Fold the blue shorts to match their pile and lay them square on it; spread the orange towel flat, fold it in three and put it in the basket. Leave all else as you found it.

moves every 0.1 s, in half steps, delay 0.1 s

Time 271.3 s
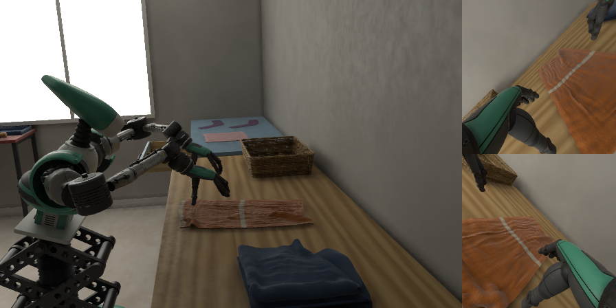C514 R475628606515599506593484533096t515489624i521600626m504605625r487605621l472600605e404592520 L469627674516599497403516517096t515511624i521396625m504396626r487395622l472397603e390590751

R458538534504484493500 L470538479497508492500e487508507
R462534533504484493500 L470534479497508492500e487512510
R466528529501486493500 L473530482499506493500e492514509
R473524521501490496500 L479526485500504494500e499512501
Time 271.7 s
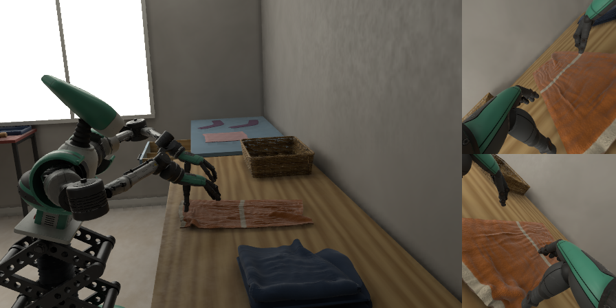C514 R466636613520597510587478544096t515489624i521600626m504605625r487605621l472600605e403596518 L462636669522597495405523522096t515511624i521396625m504396626r487395622l472397603e387594753

R482516516501492496500 L487514490
R489508509 L491506494500502497500
hold
hold
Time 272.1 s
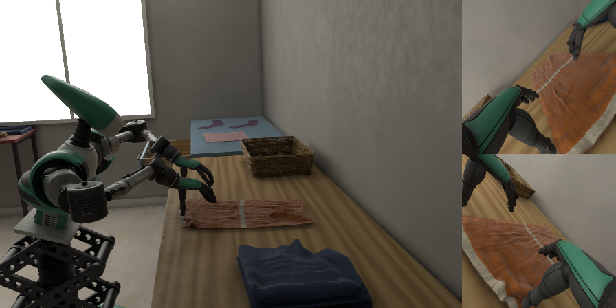C514 R463638615521597512585476547096t515489624i521600626m504605625r487605621l472600605e402596518 L460638667524597494406525524096t515511624i521396625m504396626r487395622l472397603e387594753

hold
hold
R500504500 L500504500
R500510497 L500510500
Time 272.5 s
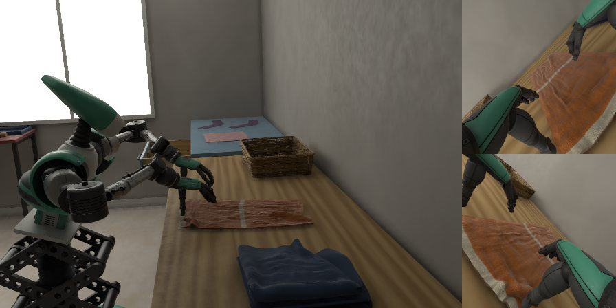C514 R463638615521597512585476547096t515489624i521600626m504605625r487605621l472600605e402596518 L460638668524597494406525524096t515511624i521396625m504396626r487395622l472397603e387594753

R501516496 L500516497
R501520496 L499520496
R501524496 L499524496
R500526494 L499526496499500501500
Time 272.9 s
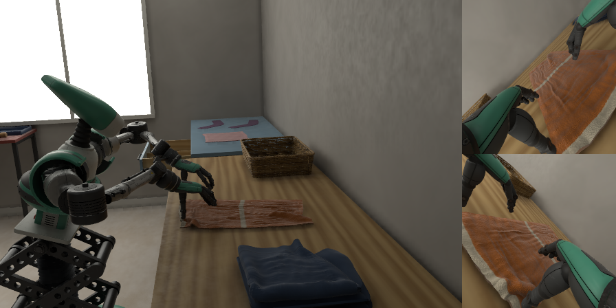C514 R464642615521597512585476547096t515489624i521600626m504605625r487605621l472600605e402598518 L460642667524597494406525524096t515511624i521396625m504396626r487395622l472397603e387596753

R501524496 L499524496
R501522496 L499522496
R501518496 L499518499
R500512497 L499512499
